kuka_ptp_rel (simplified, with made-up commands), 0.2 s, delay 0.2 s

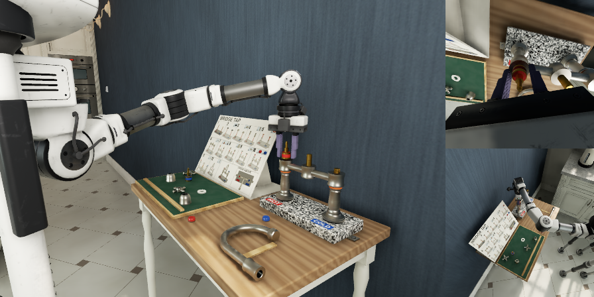R joints -8 102 84 70 80 100 115, 784 -283 180, 0 0 -100, 3 -100 0, 35. Torso joints 537. Base. Camera -14 -577 372, 81 55 -20, 56 -83 -1

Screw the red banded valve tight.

PTP_REL {A1 0.25, A2 0.84, A3 1.32, A4 -0.41, A5 -1.18, A6 -0.45, A7 -23.61}
